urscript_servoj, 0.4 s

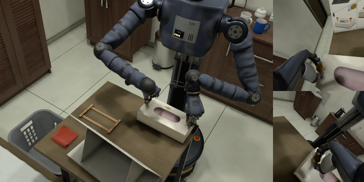R joints 58 24 -84 99 94 -101 -110, 333 -74 896, 0 0 -100, -99 -13 0, 22, tips 15 27 124, 24 65 125, 6 64 125, -10 42 56, -22 42 51. L joints 17 34 -60 132 -6 -114 93, 357 162 891, 0 0 -100, -81 -58 0, 23, tips 14 -27 124, 23 -65 126, 6 -65 125, -10 -43 56, -22 -42 51. Torso joints 779. Base. Camera 1347 292 1974, -67 -29 -69, -44 90 5
servoj([1.0148, 0.4133, -1.4709, 1.7261, 1.6485, -1.7644, -1.9225]) # right
rq_move(196) # right
set_thumb([0.015, 0.027, 0.124]) # right
set_index([0.024, 0.065, 0.125]) # right
set_middle([0.006, 0.064, 0.125]) # right
set_ring([-0.010, 0.042, 0.056]) # right
set_little([-0.022, 0.042, 0.051]) # right
servoj([0.2932, 0.5985, -1.0526, 2.3104, -0.1046, -1.9938, 1.6294]) # left
rq_move(195) # left
set_thumb([0.014, -0.027, 0.124]) # left
set_index([0.023, -0.065, 0.126]) # left
set_middle([0.006, -0.065, 0.125]) # left
set_ring([-0.010, -0.043, 0.056]) # left
set_little([-0.022, -0.042, 0.051]) # left
set_torso([0.779])
set_base([0.000, 0.000, 0.0000])

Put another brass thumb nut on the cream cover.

servoj([1.0194, 0.4066, -1.4848, 1.7201, 1.6476, -1.7631, -1.9427]) # right
rq_move(234) # right
set_thumb([0.016, 0.037, 0.122]) # right
set_index([0.023, 0.058, 0.123]) # right
set_middle([0.006, 0.059, 0.123]) # right
set_ring([-0.010, 0.042, 0.057]) # right
servoj([0.2930, 0.5997, -1.0512, 2.3111, -0.1030, -1.9929, 1.6292]) # left
rq_move(234) # left
set_thumb([0.016, -0.038, 0.121]) # left
set_index([0.023, -0.059, 0.124]) # left
set_middle([0.007, -0.061, 0.124]) # left
set_ring([-0.010, -0.043, 0.055]) # left
set_base([0.000, 0.000, 0.0001])
